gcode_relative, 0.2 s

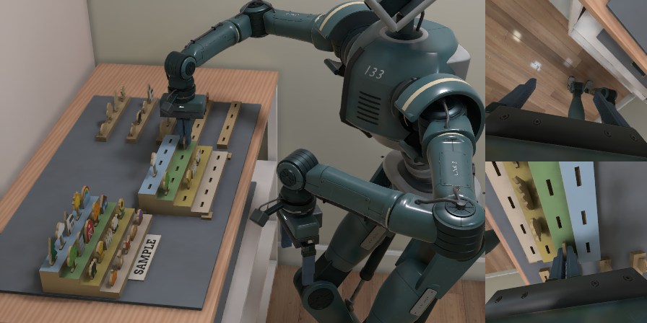R 450 -334 76, 0 0 -100, 90 -43 0, 4. L 369 282 130, 0 0 -100, 0 -100 0, 110. Base. Camera 799 1442 1129, -23 -82 -53, -96 29 -2

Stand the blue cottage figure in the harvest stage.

T1 G91 G1 X0.0 Y0.0 Z0.0 A0.0 B0.0 C0.0 S0.0
